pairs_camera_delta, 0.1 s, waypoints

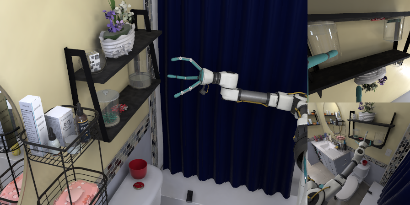R 87 -142 1713, -99 -10 -8, 9 -12 -99, 169, tips 0 -67 199, 120 69 177, -58 34 199. Base. Camera 2079, -4 -88 -47

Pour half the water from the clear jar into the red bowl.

position x=+1 y=+8 z=+38 rotation rx=-7.8 ry=+12.9 rz=+11.5 grip=+1 thumb thumb_x=+0 thumb_y=+0 thumb_z=+0 index index_x=+0 index_y=+0 index_z=+0 middle middle_x=+0 middle_y=+0 middle_z=+0 | base forward=+0 left=-1 turn_left=+0.0
